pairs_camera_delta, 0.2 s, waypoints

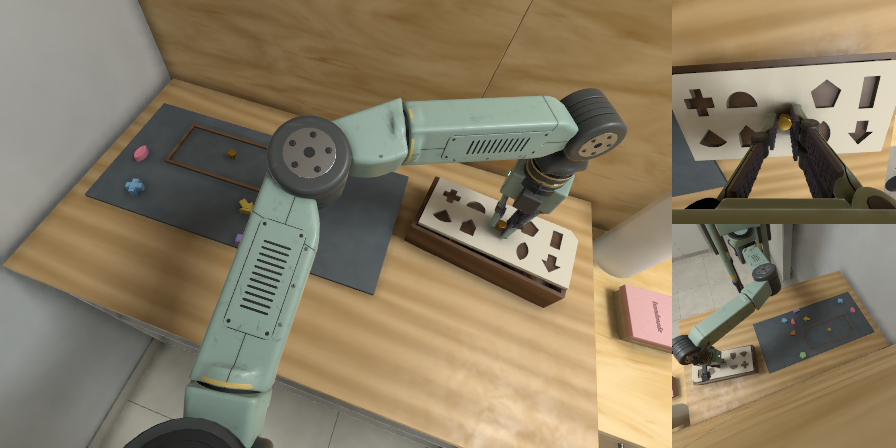R 320 -4 662, -2 51 86, 85 47 -26, 16. Base. Camera 660, 5 -49 -87

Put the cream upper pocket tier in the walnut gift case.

position x=-1 y=+4 z=+9 grip=-16 | base forward=+0 left=+0 turn_left=+0.0
